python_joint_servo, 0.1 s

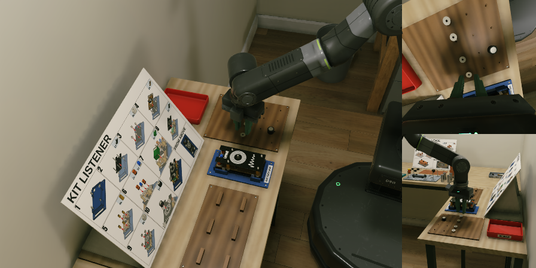R joints 63 41 77 0 62 -54, 245 -512 44, 0 0 -100, 16 99 0, 23. Torso joints 369. Camera 978 -239 995, -55 -31 -78, -41 91 -8
arm.servo_j([1.104, 0.715, 1.339, 0.001, 1.089, -0.941])
arm.gripper.move(0.023)
torso.move(0.369)

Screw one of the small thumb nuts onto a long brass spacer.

arm.servo_j([1.105, 0.735, 1.352, 0.001, 1.056, -0.942])
